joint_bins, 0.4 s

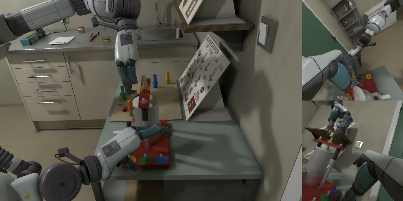R joints 85 67 -69 104 39 1 46, 823 -255 974, 54 51 -67, 63 28 72, 119, tips 21 -14 152, 30 130 154, 6 130 154. L joints 134 24 -97 86 116 -55 -21, 763 -118 1109, 2 0 -100, -19 98 0, 3, tips 21 -41 153, 24 -74 155, 9 -56 79. Torso joints 408. Base. Camera 875 -734 1419, -6 86 -51, 100 4 -6

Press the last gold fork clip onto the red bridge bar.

128 128 128 128 128 128 128 255 128 128 128 128 128 128 128 128 128 122 118 131 116 131 125 113 0 128 128 128 128 128 128 128 128 128 128 128 128 128
